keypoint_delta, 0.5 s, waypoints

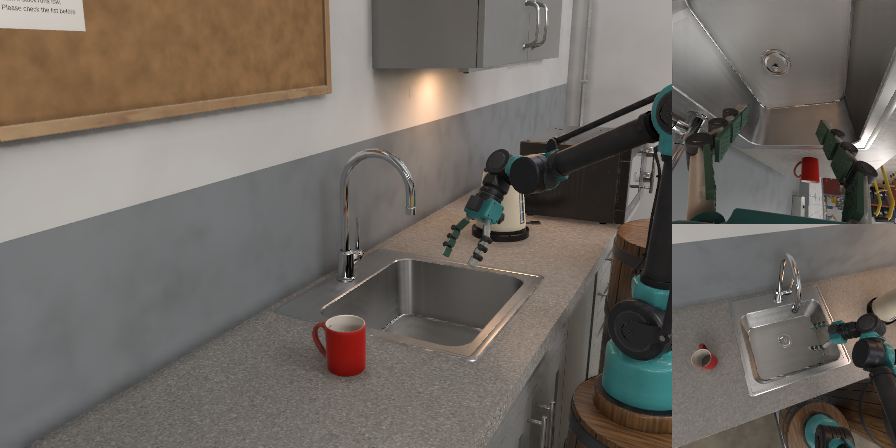R 296 525 1495, -48 83 -28, 49 -1 -87, 90. Camera 782, -1 28 96, 100 3 0

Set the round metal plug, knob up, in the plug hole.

R504492501500499499500499499
